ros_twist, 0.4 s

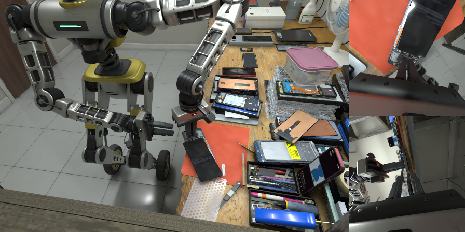R 226 328 758, 7 100 0, 0 0 -100, 26. L 247 408 774, 0 0 -100, 57 -82 0, 6. Camera 751 473 1328, -72 -17 -68, -17 98 -6

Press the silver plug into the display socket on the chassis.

right_twist: {linear: {x: 0.000, y: 0.000, z: 0.000}, angular: {x: 0.00, y: 0.00, z: 0.00}}
right_gripper: {position: 0.026}
left_twist: {linear: {x: 0.001, y: 0.004, z: 0.002}, angular: {x: 0.00, y: 0.00, z: 0.27}}
left_gripper: {position: 0.005}
